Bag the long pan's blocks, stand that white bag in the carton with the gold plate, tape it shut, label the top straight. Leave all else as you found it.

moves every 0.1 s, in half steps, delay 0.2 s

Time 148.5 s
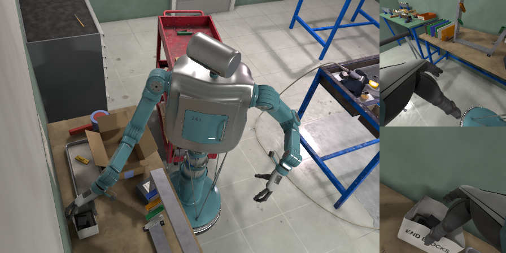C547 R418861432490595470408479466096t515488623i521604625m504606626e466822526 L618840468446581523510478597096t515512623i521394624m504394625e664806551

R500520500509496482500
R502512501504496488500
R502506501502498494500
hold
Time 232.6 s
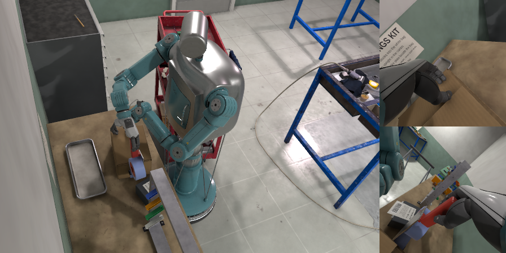C547 R471804491508598483540481410016t516531624i522561626m505562625e451790585 L449848549499600507599500512034t516474623i521425625m504425624e526817499

R497498510501504498500 L507508500t500508501
R497498508506504502500t506537482m500489495
R498498503514500505500 L506508499
R500496500523500510500 L506508499
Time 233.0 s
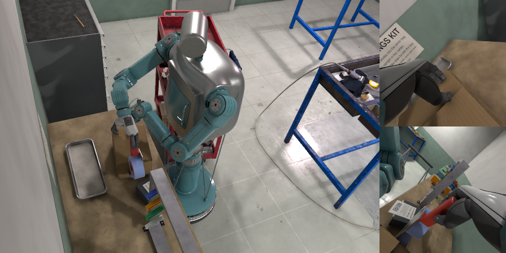C547 R470804493508598482538480409016t516531624i522561626m505562624e450791588 L450848549499600507599500512037t516476623i521423625m504425624e526818499

R502496497529500512500
R502496497530500513500m500492498 L506508502
R502498497527500511500
R501498498520500507500e499464474
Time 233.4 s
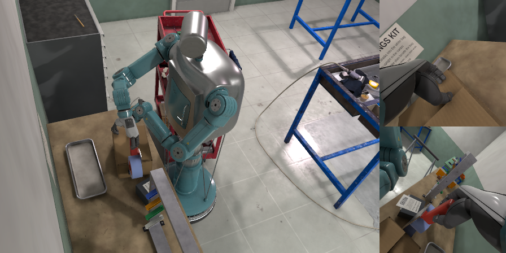C547 R470804494501600498538498408015t519530625i522560625m505560623e450785582 L450848549499600507599501512037t516476623i521423625m505425624e527818499

R500498500511500506500t502538482 L506508499
hold
L506510499t499507501
hold
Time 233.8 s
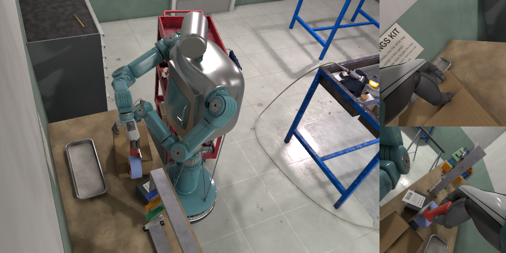C547 R470804494496600509538510408016t519530625i522561625m505560624e450779577 L450848549499600507599501512038t516477623i521423625m505425624e527818499

R499498502504500501500t501538482m500493498
hold
hold
R499498502500498500500
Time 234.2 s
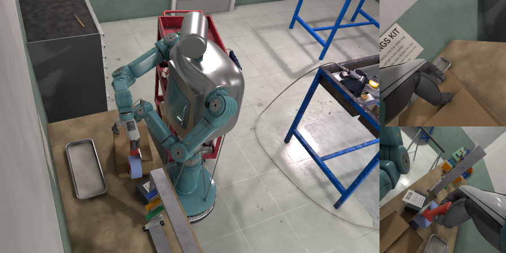C547 R470804494496599509538510408016t519530625i522561625m505560624e450778576 L451848550498600507599501512038t516477624i521423625m505425624e527818499

R500498500497498498500t500538481e494494508
R500498497492500497500e488492516
R501498496486498495500e487502520
R502498494482498491500 L500508497
